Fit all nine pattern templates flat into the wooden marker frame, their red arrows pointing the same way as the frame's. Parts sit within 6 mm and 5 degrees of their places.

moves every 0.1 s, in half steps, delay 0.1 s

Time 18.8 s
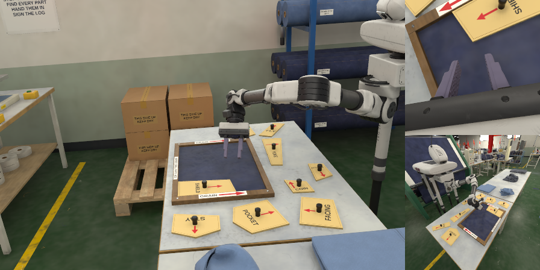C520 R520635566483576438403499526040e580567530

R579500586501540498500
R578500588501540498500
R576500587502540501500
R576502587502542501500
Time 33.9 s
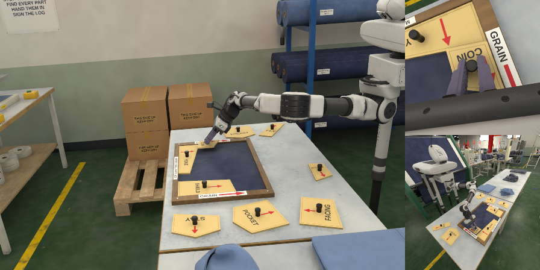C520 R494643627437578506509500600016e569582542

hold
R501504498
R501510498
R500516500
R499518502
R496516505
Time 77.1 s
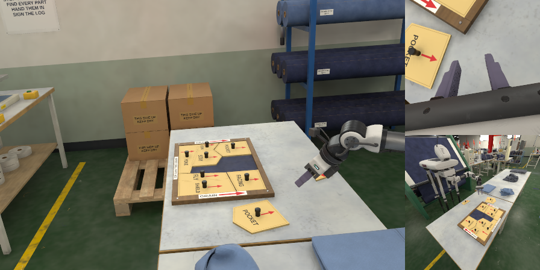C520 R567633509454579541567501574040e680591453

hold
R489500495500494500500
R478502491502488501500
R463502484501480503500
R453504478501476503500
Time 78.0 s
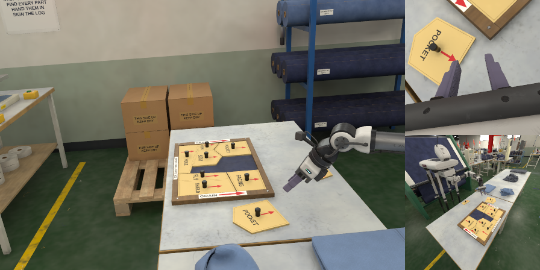C520 R554633503444577530548501588040e673586454

R433506469500464504500
R437510469500464504500
R445512472500468504500
R453516478501474503500
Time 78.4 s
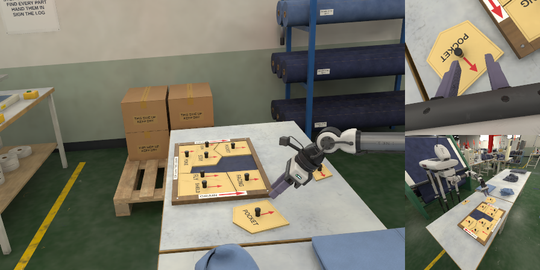C520 R541635497436575516525500597040e664582456

R466520483499482502500
R479520489499488502500
R491514496
R496506498
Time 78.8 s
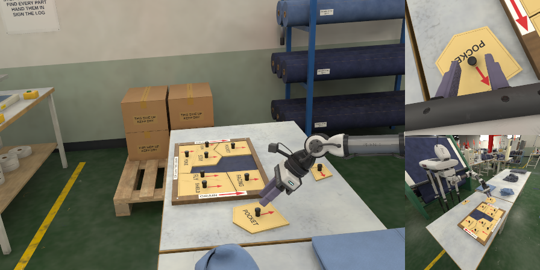C520 R534638494433574507511500599040e658583458

R498500499500498500500
hold
R500498500500500500500
R496506500
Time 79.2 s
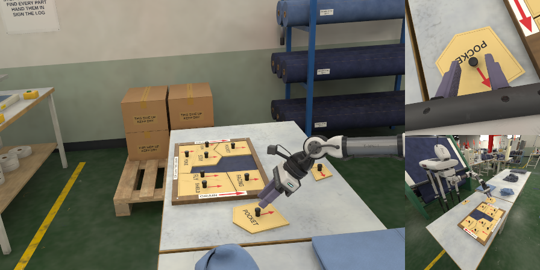C520 R533639494433574506510500600040e657583458

R487518499500500500500
R483532499
R483538499
R487538501500500500460
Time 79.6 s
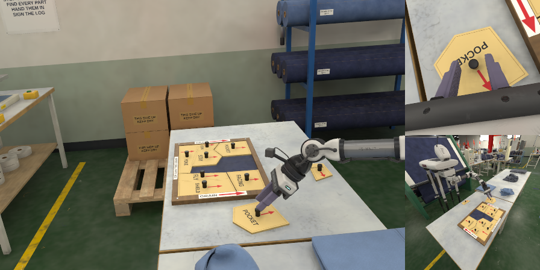C520 R531642494433574506510500600040e655585459

R491532501
R496522500
hold
R500502500
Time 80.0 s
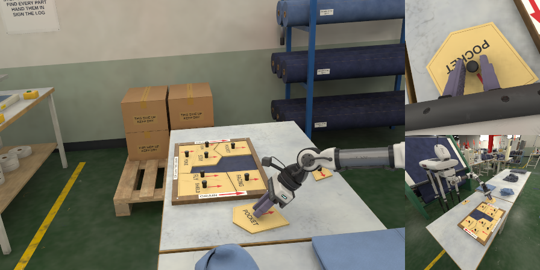C520 R529649494433574507510500599017e653589459

hold
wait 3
R500486500
R500466504
R498442521
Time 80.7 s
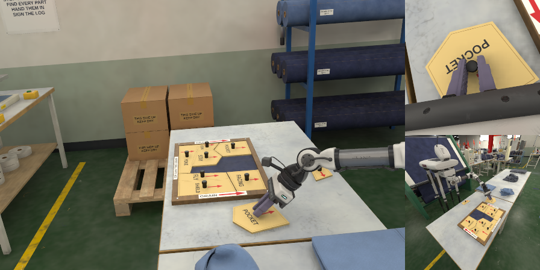C520 R529647494433574507510500600017e653589459

R498436540500502500500
R494444571500506500500
R491462592500508500500
R490480606500510500500
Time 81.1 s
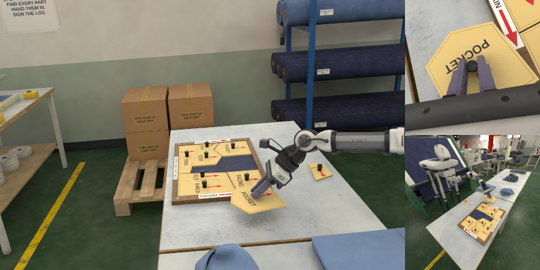C520 R528636504434574508512500599017e651583461

R490492611500510500500e451484527
R490498611502510501500e445488533
R490498611500508500500
R490500611500508500500
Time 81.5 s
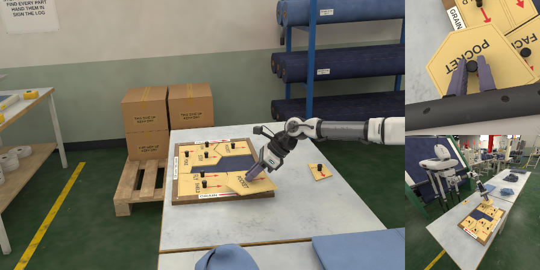C520 R527635526434574513519500598017e641579466

R490500611499510502500
R490500611502510501500
R490500611500510500500
R490498611500508500500
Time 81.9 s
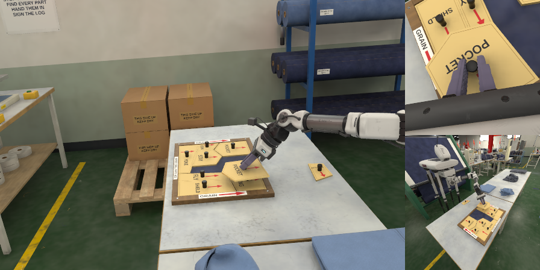C520 R525635548435574517525500597017e630579474

R490500611500508500500
R491502609502508501500e444502561
R490508606500510500500e447502562
R491520592499508502500
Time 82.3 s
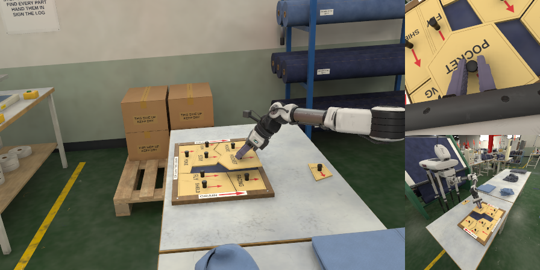C520 R523635570436574520530500595017e618580485

R495530574500506500500
R496534544
R499528523500502500500
R499518506
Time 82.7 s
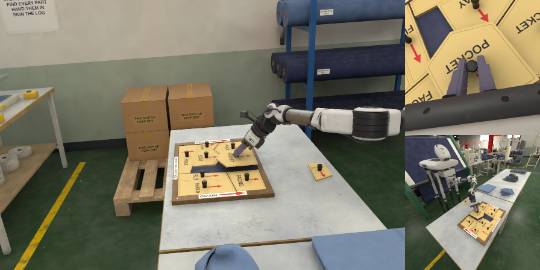C520 R522641583437574522534500594017e610583495

hold
R500500500
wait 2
R500504500
R503510499
R502516501
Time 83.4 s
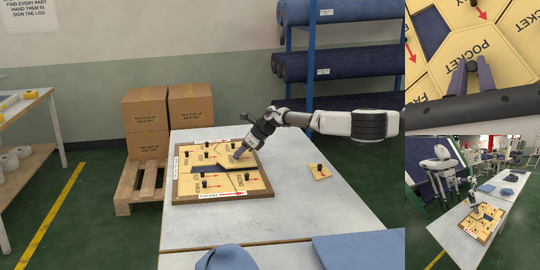C520 R522643584437574523534500594017e609585496

R502518501
R503516503
R505510504
R503506503
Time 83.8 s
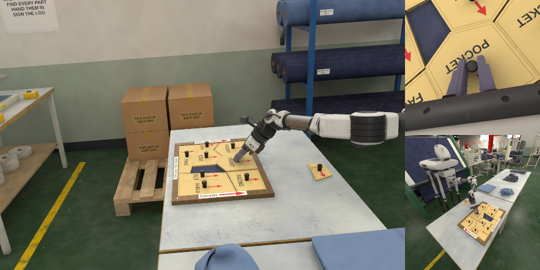C520 R522646584437574523534500594017e609587496

R502506501
hold
hold
R500500500
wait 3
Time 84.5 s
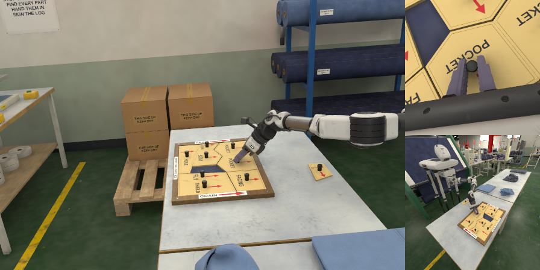C520 R522647584437574523534500594017e609587496

R500500500500500500523
hold
hold
hold
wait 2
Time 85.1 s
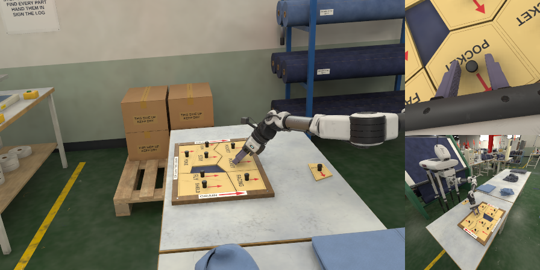C520 R522647584437574523534500594040e609587496

R500494500
R502478501500502500500
R514460497500506500500
R535446489500512500500
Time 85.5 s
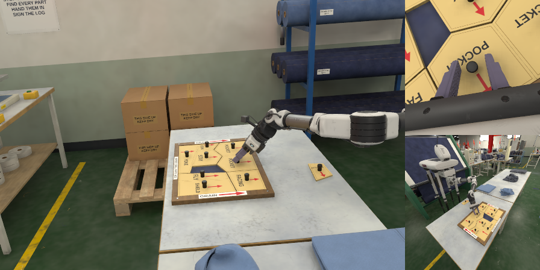C520 R523644585437574523535501594040e609586496

R563446479501520498500
R589462470501530498500
R608480466499536497500
R616494462498538499500e585486419
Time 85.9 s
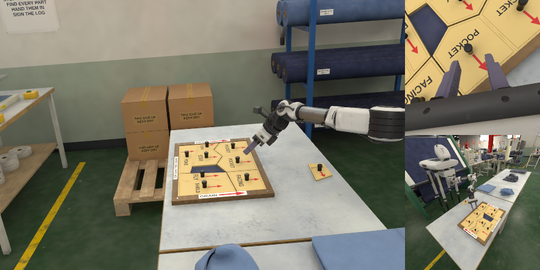C520 R536635580442574533549500587040e617580486

R616500462499538497500e589488423
R618502463501538498500
R618500463499540497500
R620502462499540497500
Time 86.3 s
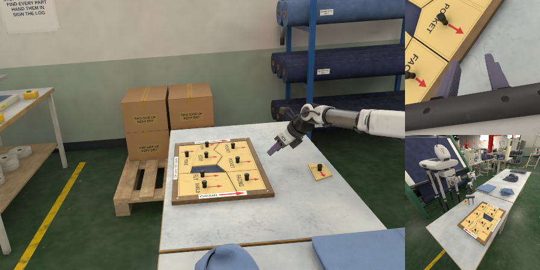C520 R560635572452575546570501572040e635578471

R619500461499540497500
R619502461499540497500
R613504463499538497500
R600512469501534498500
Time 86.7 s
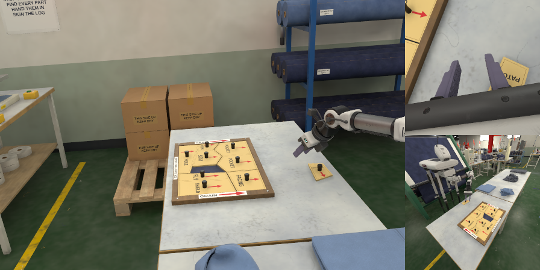C520 R583635564467576556586501550040e655582459

R580518475501526498500
R553524483499518497500
R531522489498510499500
hold
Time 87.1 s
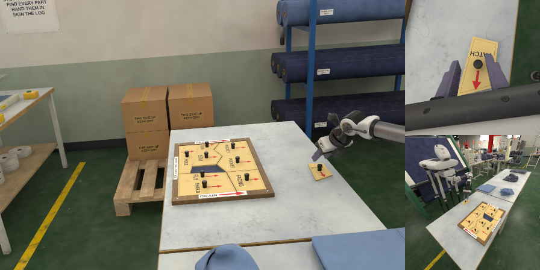C520 R597638559477576560593500536040e669590454

R504504500500502500500
hold
hold
R498512506
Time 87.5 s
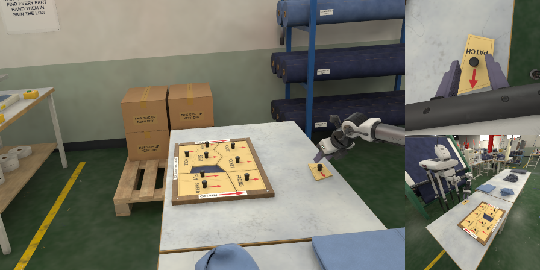C520 R598639559478576560594500535040e671591454

R495526513
R493538517
R494540515500500500460
R498534510
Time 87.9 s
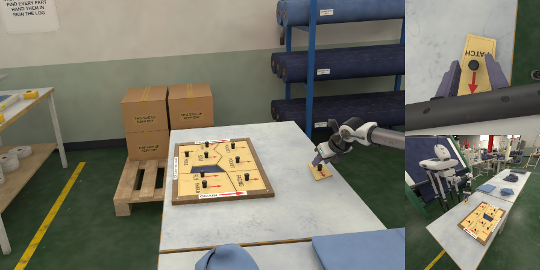C520 R597645561478576560594500535040e668592454

R500526504
R499514502
hold
R500504500
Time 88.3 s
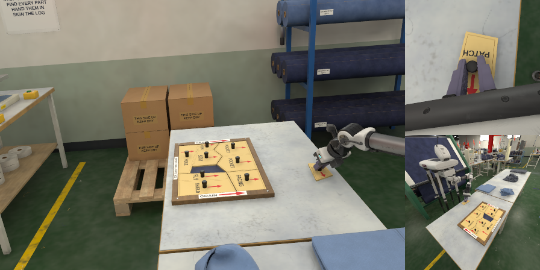C520 R597649562477576561594500535016e666595455

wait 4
R498486499
R496466500500498500500
R480442502500490500500
R461434505500482500500
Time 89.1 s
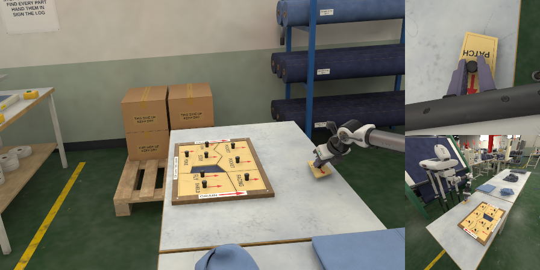C520 R596645562477576560593500536016e666593455

R434446507500474500500
R416466508500466500500
R407484508502462501500
R405494508502460501500
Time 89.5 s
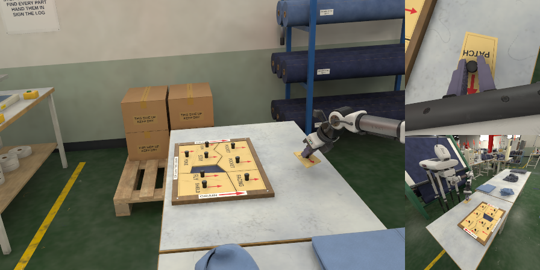C520 R583635564466577554585500553016e658584458

R405498508500460500500
R405500508500460500500
R407500508499460502500
R408502507499460502500
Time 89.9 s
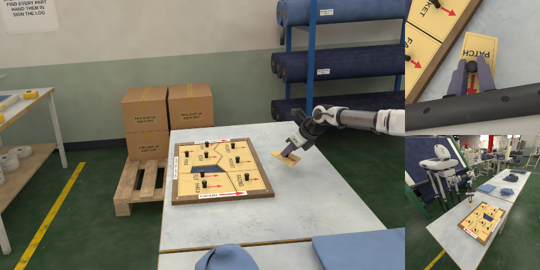C520 R564635566453576544567499574016e645576465

R408500507499460502500
R406502506500460500500
R406502506500460500500
R408500507500460500500
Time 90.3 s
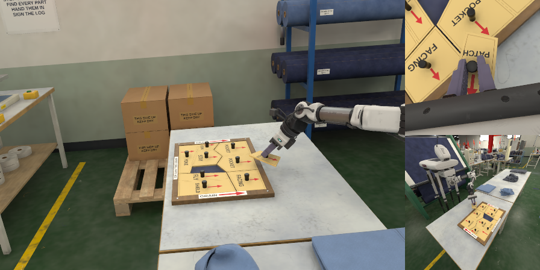C520 R545635568443576530545499589016e631575474

R408500507499458502500
R408502507499458502500
R409502505497460501500
R409502505498460499500
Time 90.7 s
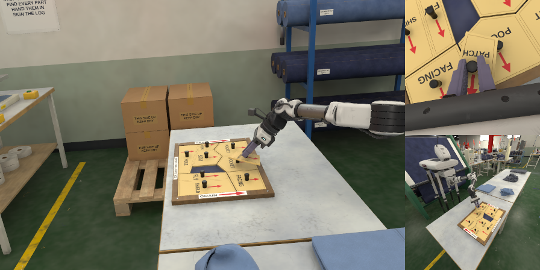C520 R527635570436576512518499598016e618577487

R409502505500460500500
R410504507500460500500
R409506505497460501500
R411508505497462501500
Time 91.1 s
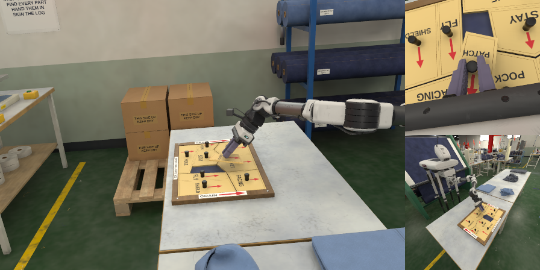C520 R509635571436576495491499600016e607579503

R421520506499466502500
R436530503500472500500
R458536502500480500500
R477532499
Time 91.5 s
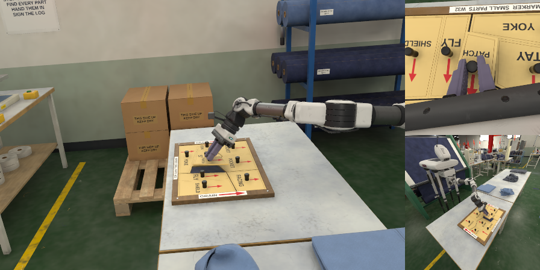C520 R494638573438576481469499595016e598585522

R492522499497496501500
hold
hold
hold
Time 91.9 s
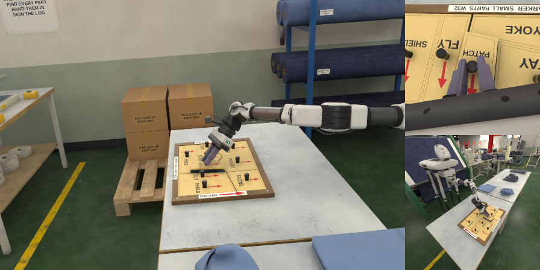C520 R492642573439576478466500594016e597588527

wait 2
R501506498
R501512498
R499514497
R500514500
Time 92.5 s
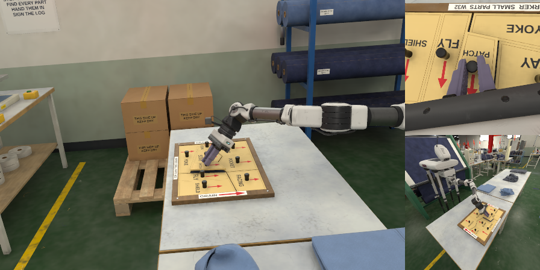C520 R492643572439576478466500594016e597588527

R500512500
R500512500
R500510500
R500510500
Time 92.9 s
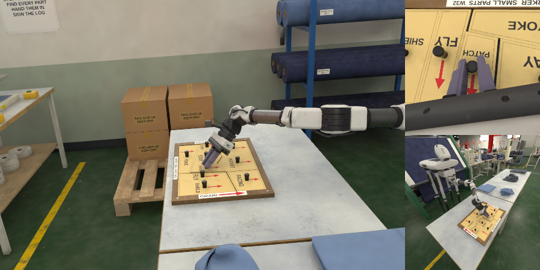C520 R492646572439576478466500594016e597590527

hold
hold
R500502500501500498524
hold
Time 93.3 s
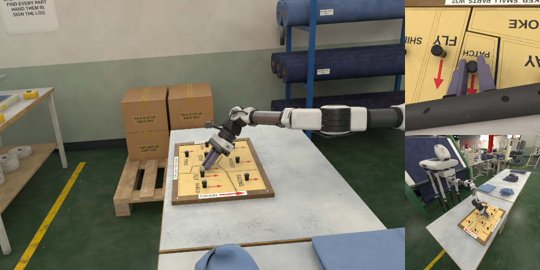C520 R492647572439576478466500594016e597590527

hold
hold
hold
hold
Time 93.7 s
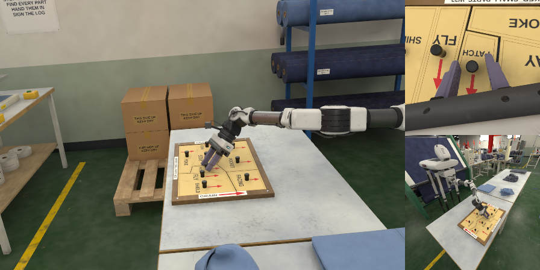C520 R492647572439576478466500594040e597590527

R500496500
R500482500
R502462501
R506436502
R511420505500500500540
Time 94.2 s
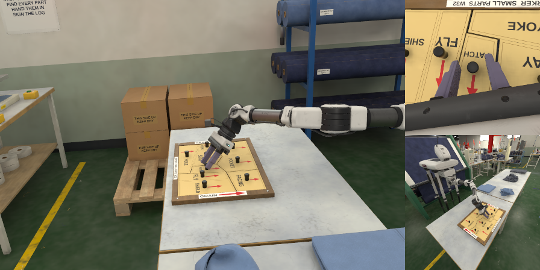C520 R492643572439576478466500594040e597589527

R520404509500500500540
R534402512500500500540e514440488
R545414517500500500540e518440484
R551438517500500500540
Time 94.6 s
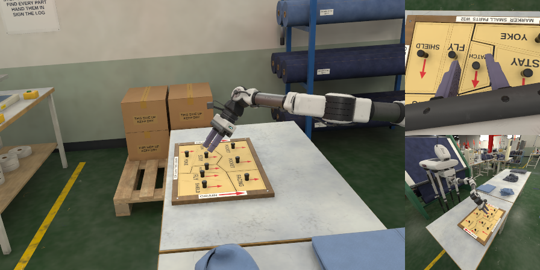C520 R496626574439576478466500594040e599579525

R545468517500500500540
R536486513500500500540
R520496509500500500532
hold
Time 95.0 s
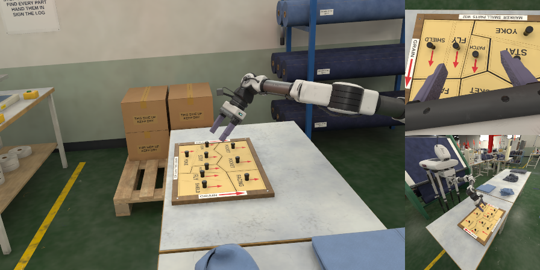C520 R505617577439576478467500594093e602571521

hold
hold
hold
hold
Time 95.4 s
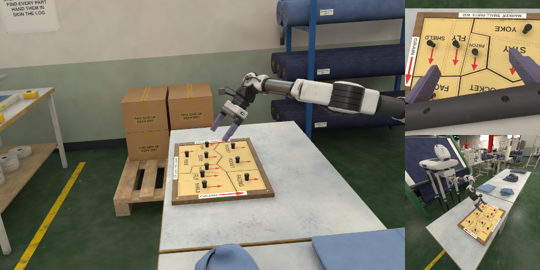C520 R506617578439576478466500594110e602571521

hold
hold
hold
hold
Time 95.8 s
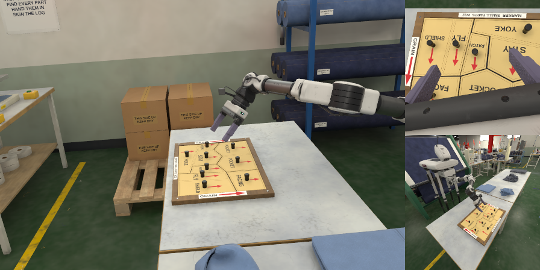C520 R506617578439576478467500594110e602571521

hold
hold
hold
hold
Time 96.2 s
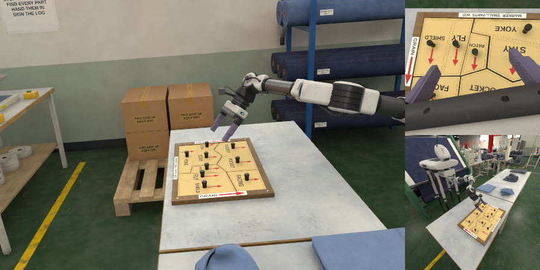C520 R506617578439576478467500594110e602571521

done
